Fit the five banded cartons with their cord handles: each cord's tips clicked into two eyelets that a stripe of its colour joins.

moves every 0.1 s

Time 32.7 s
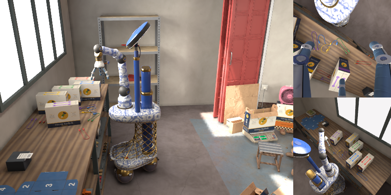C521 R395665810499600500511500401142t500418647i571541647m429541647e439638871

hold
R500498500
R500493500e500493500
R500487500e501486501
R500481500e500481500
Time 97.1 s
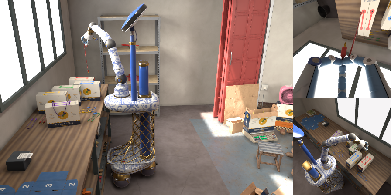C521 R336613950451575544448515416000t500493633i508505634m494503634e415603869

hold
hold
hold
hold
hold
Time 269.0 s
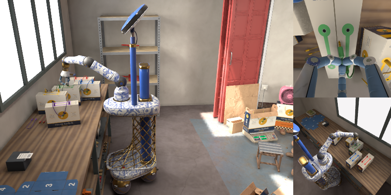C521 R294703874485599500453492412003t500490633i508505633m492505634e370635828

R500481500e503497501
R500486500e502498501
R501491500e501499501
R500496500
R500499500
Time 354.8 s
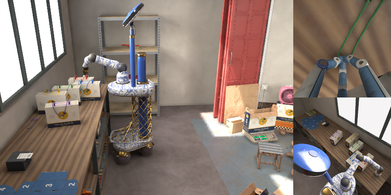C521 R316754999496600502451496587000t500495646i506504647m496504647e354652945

R504494502
R501487501t500519488i476486482m524484481
R499478500500497500500t500516490i479488485m521486484
R498471499500492500500t500518488i477487482m523485481
R496472498501484500500t500520487i475485480m526483478
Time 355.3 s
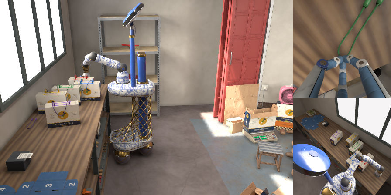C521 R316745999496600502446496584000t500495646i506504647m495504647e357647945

R493477497501476500500t500521486i474484478m527483477e507488499
R492481497502471500500
R492483497502469501500
R492484496502468501500t500516490i480488485m521486484
R492484496502468501500t500509495i488493493m513492492
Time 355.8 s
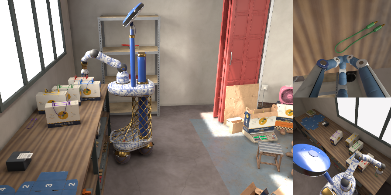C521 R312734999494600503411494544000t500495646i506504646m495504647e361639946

R492484497502468501500t500502498i496498498m504496497e506489504
R492484497502468501500m504497497e506491503
R491484496503468501500t500503498i496498497
R492484496503469500500
R492484496503469500500
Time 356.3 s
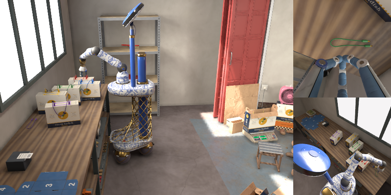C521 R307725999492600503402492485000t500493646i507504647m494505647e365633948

R492484496503468501500
R492484497503469501500
R493486498503472501500e505494504
R494490498502479500500
R497493498502487500500
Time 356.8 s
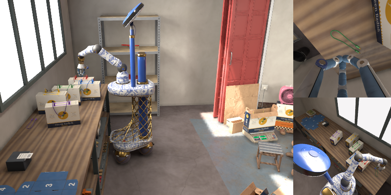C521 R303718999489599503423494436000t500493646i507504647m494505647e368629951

R499496499501494500500
Ri495498498
Rt500503498
hold
Ri496498498
Rt500493502i505504502m495503502
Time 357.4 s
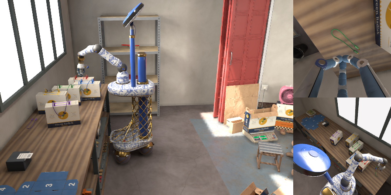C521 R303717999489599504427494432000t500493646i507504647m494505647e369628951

Rt500468508i522513507m477513507
Rt500447507i544527506m453527506
Rt500436499i554531500m443533499
Rt500459495i541524496m455526494
Rt500475493i527515493m473515492
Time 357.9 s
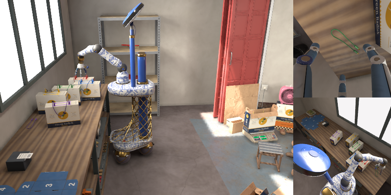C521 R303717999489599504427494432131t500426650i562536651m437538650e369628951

Rt500487496i514508495
Rt500492497
Ri503501498
R500500500t500504499i498498499m502498499
R500501500500502500500t500510500i493495499m507495499
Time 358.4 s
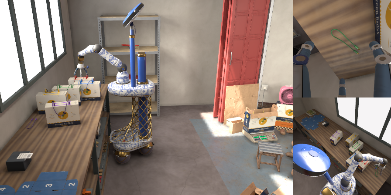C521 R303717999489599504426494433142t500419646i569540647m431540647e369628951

R499503499499506500500t500513500i490494499m510494499
R498506498499512500500t500512500i491495499m509494499
R497508497499517499500t500509500i490495500m510494500
R496510496498523498500t500506500i489494500m511494500
R495513495498528498500t500504500i489494500m511494500e488516491
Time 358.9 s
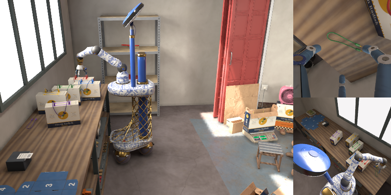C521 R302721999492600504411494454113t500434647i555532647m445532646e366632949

R495515495498531499500t500505500i490494500m511494500e488518489
R495515495498532499500t500507500i490494500m511494500e489518491
R495515495498531499500t500508500i490494500m511494500e490518492
R495515494499532499500t500509500i490494497m511494496
R495515494499532499500t500509500i490494493m510494492
